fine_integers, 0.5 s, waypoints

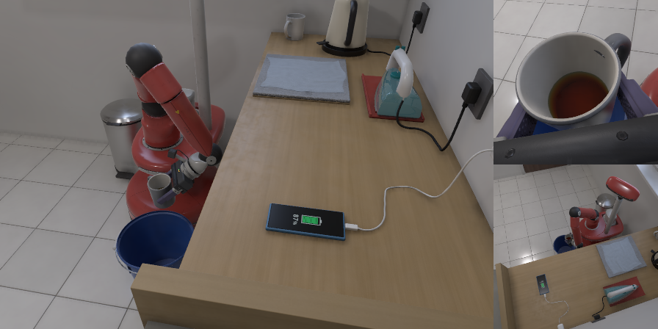R 377 114 452, 29 -75 -60, -92 -40 6, 78. Camera 1213 559 1268, -78 -14 -61, -18 98 0
37742,11390,45247,20342,-12889,9726,7762

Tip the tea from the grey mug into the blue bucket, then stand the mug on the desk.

35655,11567,37505,19938,-14138,5062,6770
